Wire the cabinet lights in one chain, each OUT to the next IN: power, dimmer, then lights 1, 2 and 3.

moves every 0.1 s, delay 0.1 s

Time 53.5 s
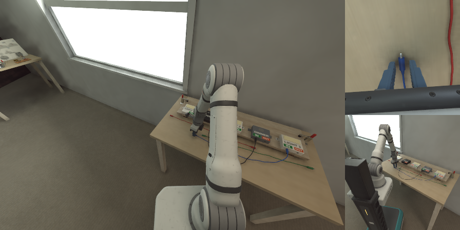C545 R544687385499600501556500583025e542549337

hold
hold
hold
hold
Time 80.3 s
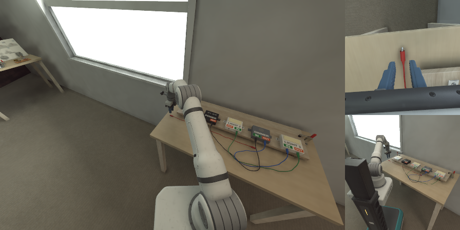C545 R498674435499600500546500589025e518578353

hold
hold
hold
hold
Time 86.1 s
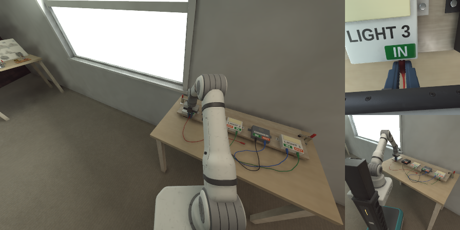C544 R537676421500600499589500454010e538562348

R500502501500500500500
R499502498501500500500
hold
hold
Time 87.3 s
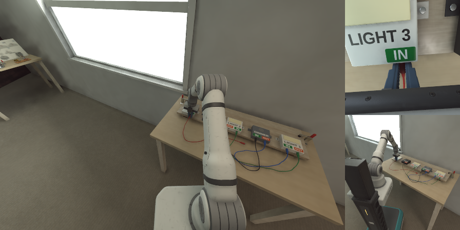C544 R537676422500600500589500454010e538562348

R506501511
R507501513502500499500
R508501515
R501502501502500499500
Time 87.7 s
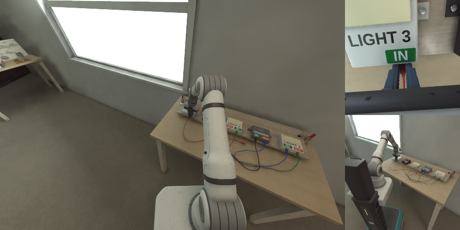C544 R538676423499600497589500454011e539564349

hold
hold
hold
hold
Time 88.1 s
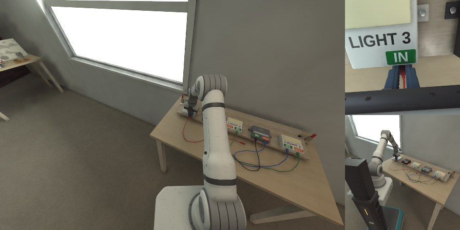C545 R537676422500600500589500454010e538563348

hold
R500500499501500500515
hold
hold
hold
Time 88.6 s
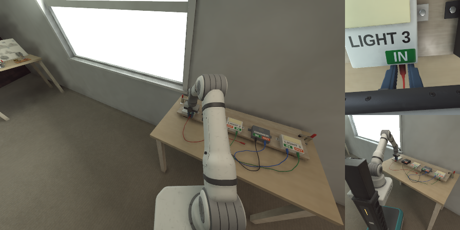C545 R537676422500600500589500454023e538562347

hold
R500501500
R500494498
R500483494
R511479486500507500500
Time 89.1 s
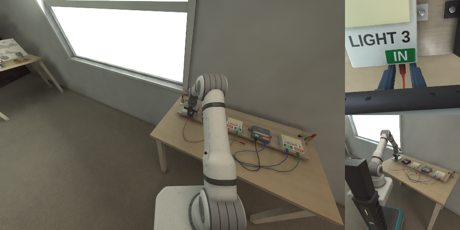C545 R537675422500600500589500454025e538562347

R532486477500518500500
R548495470500525500500
R553499467500528500500
R553499467500528499500
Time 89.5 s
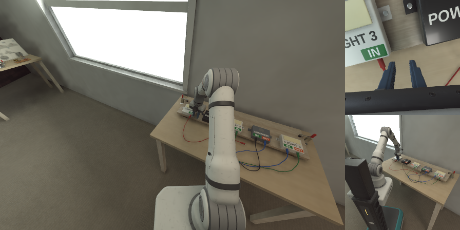C545 R549669413500600500577500436025e544553340

R554500467500528499500
R554501467500528500500
R554501467500528500500
R554501467500527500500
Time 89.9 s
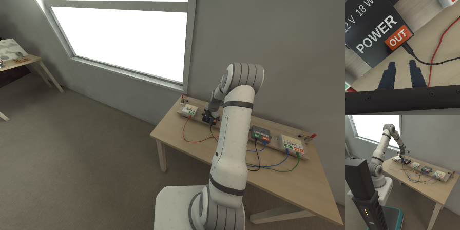C545 R573668399500600501543501410025e556547333

R554500467499527499500
R554500467499528499500
R553501467500528500500
R554501467500527500500
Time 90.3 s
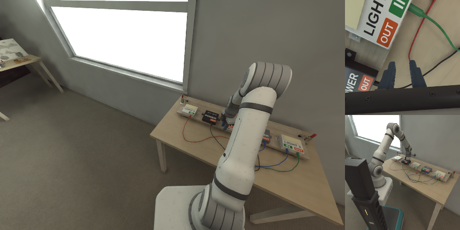C545 R596668385501600500502500400025e568544325

R554501467500527499500
R549507470499524499500
R540516475499519499500
R528521483500512499500
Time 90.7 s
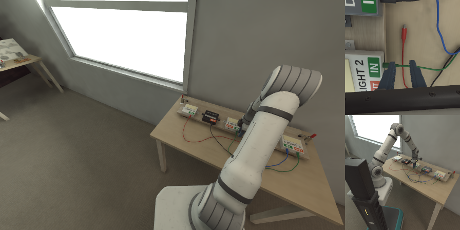C544 R619669371501600500464500407025e580545319

R516519490
R507513496
hold
hold
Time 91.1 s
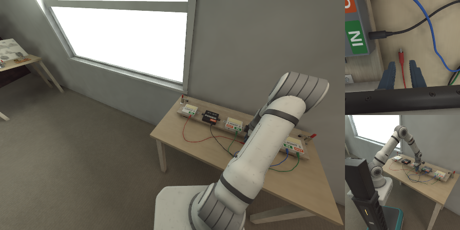C545 R628677366501600500454500411025e587549319

R500500499500500500500
hold
R499506501
R499516502500501501500
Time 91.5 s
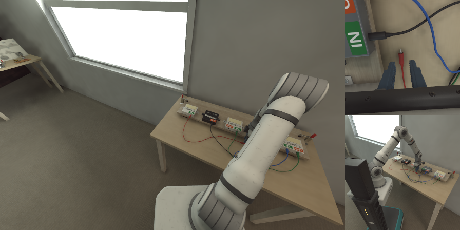C545 R628677366501600500454500411025e587549319

R499523502500502502500
R500523501
R500518500
R500513500
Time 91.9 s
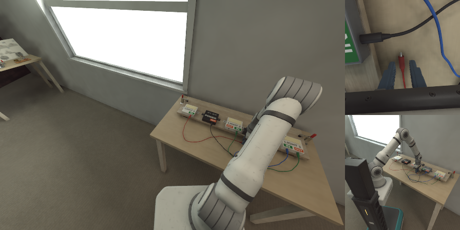C545 R627685366499600500452499412025e590554322

R500508500500500500475
hold
hold
hold
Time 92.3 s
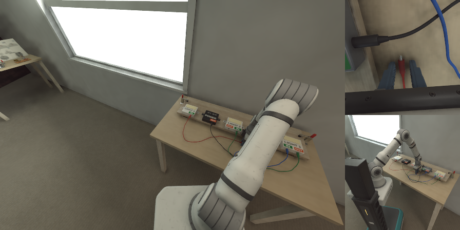C545 R628688367500600500452500412024e591556324

hold
hold
R498494498
R496483494
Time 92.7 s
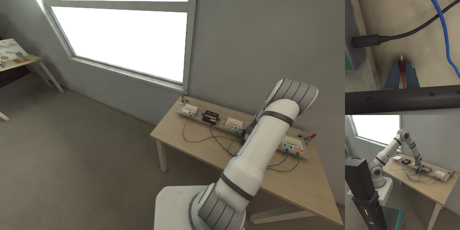C545 R628688367500600500452500412011e591556324

R493467492500492500500
R490453491500478500500
R487445493500468500500
R484444495500463500500
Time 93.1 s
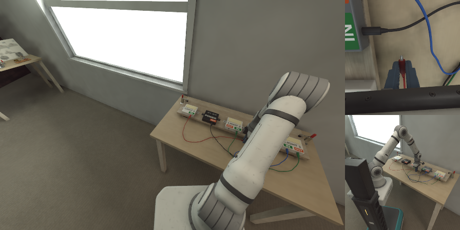C545 R625675364500600500466500406011e585546317

R480455501499460500500
R474473511499458500500
R470496519499458501500
R468514522500458501500
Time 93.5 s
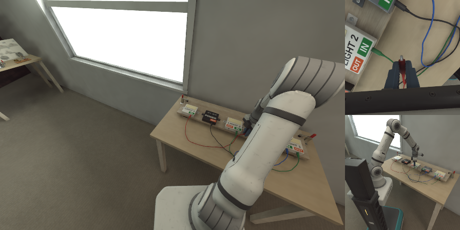C544 R616655364501600500524500403011e574535310

R469527519500458500500
R471534515500458500500
R480535516501465500500
R493532521501478501500
